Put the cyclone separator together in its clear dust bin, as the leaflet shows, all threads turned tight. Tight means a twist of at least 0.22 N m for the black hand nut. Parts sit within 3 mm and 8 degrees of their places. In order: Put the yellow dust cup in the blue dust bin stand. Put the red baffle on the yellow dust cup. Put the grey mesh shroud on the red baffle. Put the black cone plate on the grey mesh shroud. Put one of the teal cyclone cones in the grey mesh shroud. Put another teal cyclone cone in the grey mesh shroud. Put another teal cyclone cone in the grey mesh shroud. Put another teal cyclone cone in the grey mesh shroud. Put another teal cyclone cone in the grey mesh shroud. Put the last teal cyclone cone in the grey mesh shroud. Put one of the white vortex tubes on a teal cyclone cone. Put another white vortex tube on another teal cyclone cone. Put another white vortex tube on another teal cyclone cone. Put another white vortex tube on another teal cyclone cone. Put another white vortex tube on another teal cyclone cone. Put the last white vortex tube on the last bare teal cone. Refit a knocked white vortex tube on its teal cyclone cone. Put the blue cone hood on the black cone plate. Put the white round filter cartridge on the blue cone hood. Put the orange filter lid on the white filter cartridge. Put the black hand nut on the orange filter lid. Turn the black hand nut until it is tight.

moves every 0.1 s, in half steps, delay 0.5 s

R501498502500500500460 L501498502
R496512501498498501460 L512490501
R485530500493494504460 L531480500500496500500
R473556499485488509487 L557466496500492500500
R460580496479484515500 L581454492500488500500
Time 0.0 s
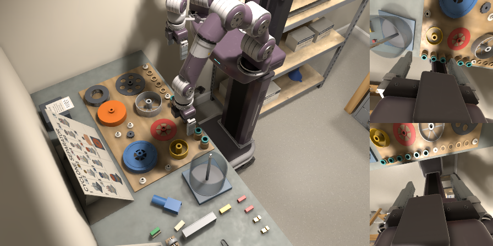C555 R495743514500600501448500585094e517637559 L503768437501600500448500585094e534654462

R452594494477490519500 L596450488500484500500
R450598493477502519500 L602454483498480499500
R448596495477506519500 L604460480499476498500
R447598497476506521500 L607464478501472498500
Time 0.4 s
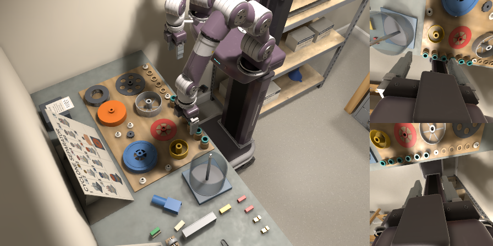C555 R493747513499600497445502583043e516637557 L507765437501600501446500584094e537652463

R443596498479498524500 L608472474501470498500
R445594498482488528500 L607478470499468498500
R449592497486482531500 L606484468499466496500
R451590498489482532500 L603490469501466496500
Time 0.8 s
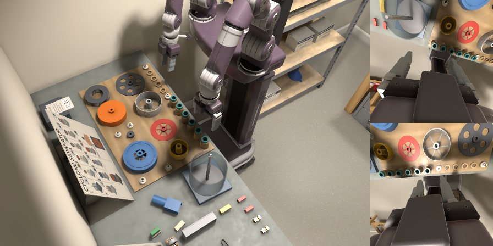C555 R483768511488598482441508581042e507645546 L527756434499600500436500577094e552644467

R461572500492486529500 L584496472499472498500
R473550501494490521500 L559498480499480498500
R485526502497494512500 L534498490
L515498498
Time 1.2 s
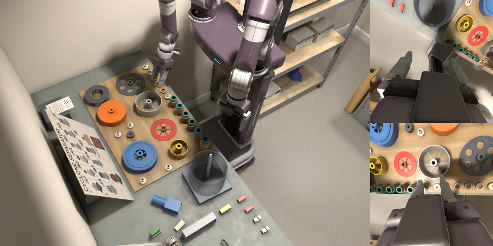C555 R472789510474591467436509576042e492664534 L549750428498600500420499561094e564639470

R499500502 L504498501499498498500
R499500502499500502500 L501498502
L501498502501500498500
hold
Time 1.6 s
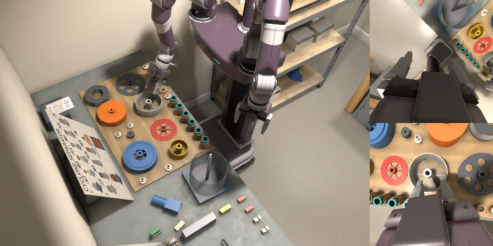C555 R464803509462584460428501570042e483684529 L565750423499600500411499545094e570639469

R501498502
hold
L501498504
R501496502 L503496505
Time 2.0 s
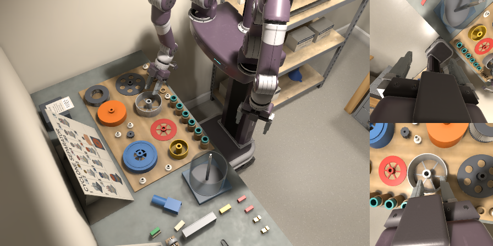C555 R464804510461583460428500569042e482686528 L566750423500600500410500544094e571639468

L501496504
R501498502
hold
hold
B500501500
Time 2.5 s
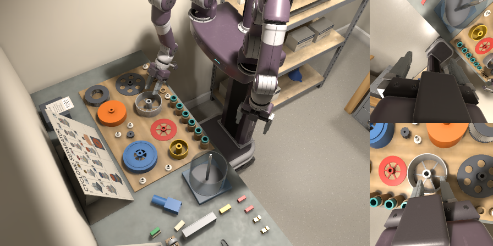C555 R464803510461583460428500569042e482686528 L566749423500600500411500545094e570639468

B500506500
B501516500
L504500499 B501528500
B501539501
B502548501
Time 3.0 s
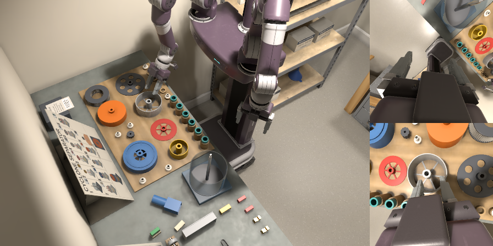C555 R464803510461583460428500569042e482686528 L566749423500600500411500545094e571639469

B503555501
B502560501
B502564501
B503566501
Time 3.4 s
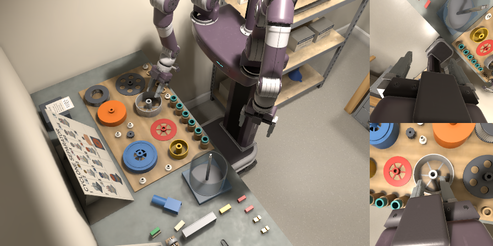C555 R467803503462583459428501569042e485686523 L569749417501600500411501545094e574639463

B503565501
B502562501
B502557501
B502550500
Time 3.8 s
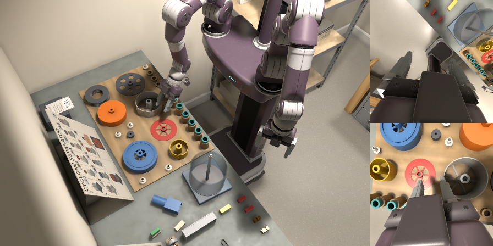C555 R480803481462583459427500569042e496686503 L582749395500600500410500544094e585639443

B502541500
B501532501
B501521501
hold
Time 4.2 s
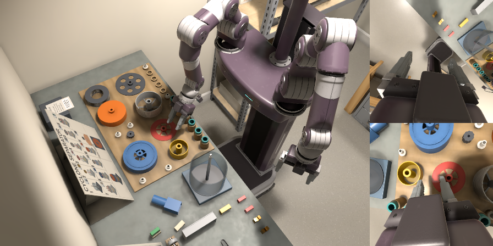C555 R493803457461583460427500569042e510686479 L596750371500600500410500544094e598639420

hold
hold
hold
hold
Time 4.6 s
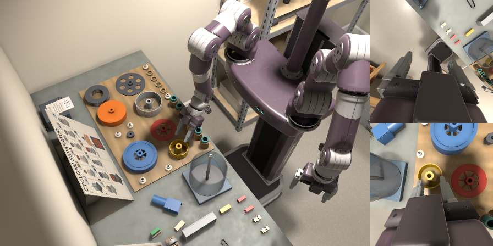C555 R501803442462583459427500569042e518686463 L604749357500600500410500544094e607639404

hold
hold
hold
hold
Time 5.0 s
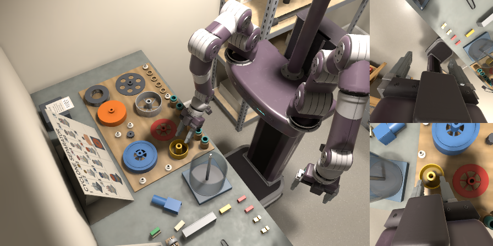C555 R501803442462583459427500569042e519686461 L603749357500600500410500544094e608639402

hold
hold
R495514497
R488530491
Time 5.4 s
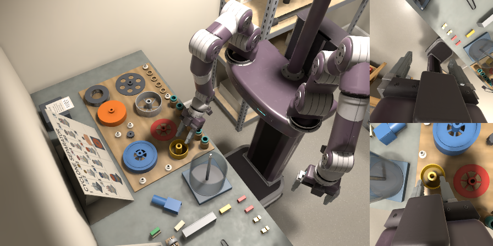C555 R502803442462583459427500569042e520686461 L604749356500600500410500544094e608639402

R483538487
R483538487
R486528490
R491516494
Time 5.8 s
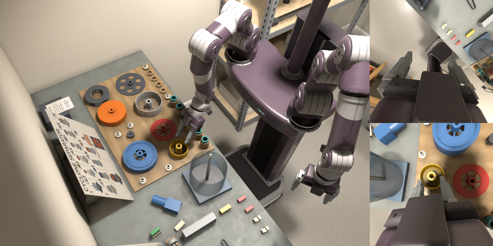C555 R501803442462583459427500569042e520686461 L604749356500600500410500544094e608639402

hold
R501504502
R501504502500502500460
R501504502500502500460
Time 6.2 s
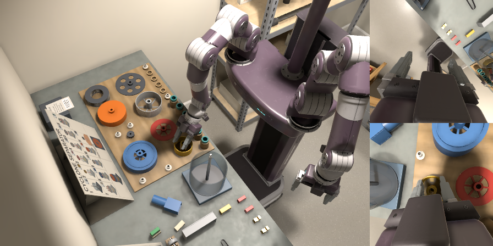C555 R498812439462583459427500569042e517694459 L604749356500600500410500544094e608639402

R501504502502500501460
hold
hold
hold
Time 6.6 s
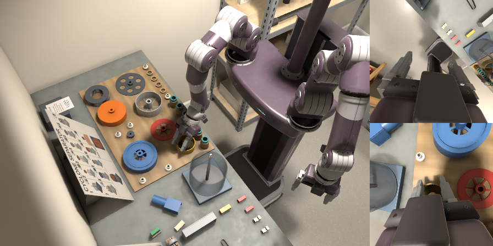C555 R497813438461583459427500569043e516696459 L604749356500600500410500544094e608639402

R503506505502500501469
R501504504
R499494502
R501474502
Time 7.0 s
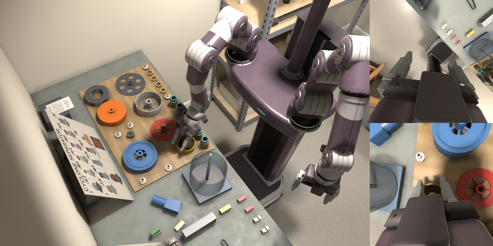C555 R497813438461583459427500569042e517696458 L604749356500600500410500544094e608639402

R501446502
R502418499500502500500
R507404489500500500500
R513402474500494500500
